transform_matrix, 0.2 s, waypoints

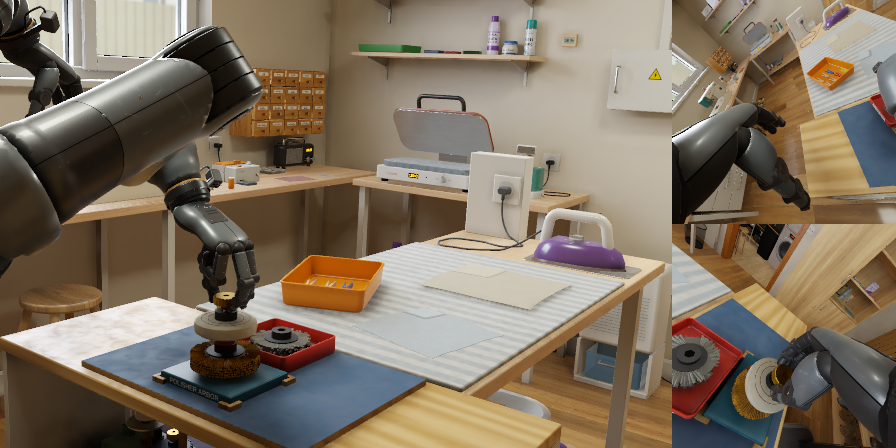R 583 -225 978, -1 0 -100, -34 -94 1, 29, tips 17 26 123, 26 71 125, 6 72 124, -14 43 56. L 616 75 1192, 0 0 -100, -100 0 0, 96, tips 17 13 122, 29 -106 123, 6 -107 125, -18 -107 121. Camera -351 -669 1291, 94 29 -19, 30 -95 4
right matrix: 0.941 -0.339 -0.011 0.583 -0.339 -0.941 -0.004 -0.225 -0.009 0.007 -1.000 0.978; gripper: 0.029; thumb: 0.017 0.026 0.123; index: 0.026 0.071 0.125; middle: 0.006 0.072 0.124; ring: -0.014 0.043 0.056
left matrix: 0.001 -1.000 -0.001 0.616 -1.000 -0.001 0.000 0.075 0.000 0.001 -1.000 1.192; gripper: 0.096; thumb: 0.017 0.013 0.122; index: 0.029 -0.106 0.123; middle: 0.006 -0.107 0.125; ring: -0.018 -0.107 0.121

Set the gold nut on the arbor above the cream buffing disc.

right matrix: 0.907 -0.422 -0.012 0.584 -0.422 -0.907 -0.002 -0.225 -0.010 0.007 -1.000 0.977; gripper: 0.031; thumb: 0.017 0.025 0.123; ring: -0.013 0.043 0.056
left matrix: 0.001 -1.000 -0.001 0.616 -1.000 -0.001 -0.001 0.074 0.001 0.001 -1.000 1.193
